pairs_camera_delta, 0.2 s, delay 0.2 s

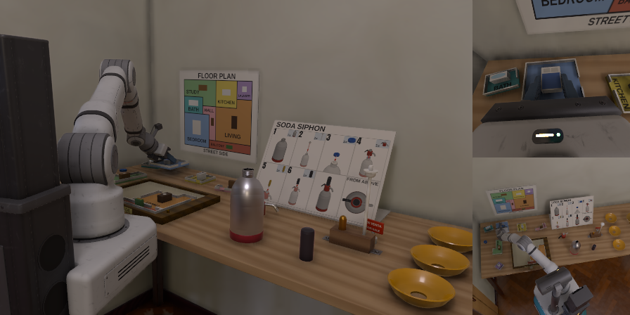R -293 9 1654, 44 43 79, 83 13 -54, 40. Base. Camera 422, 2 -98 -21

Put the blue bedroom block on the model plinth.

position x=-12 y=+1 z=-43 rotation rx=-0.1 ry=+0.5 rz=+0.1 grip=-38
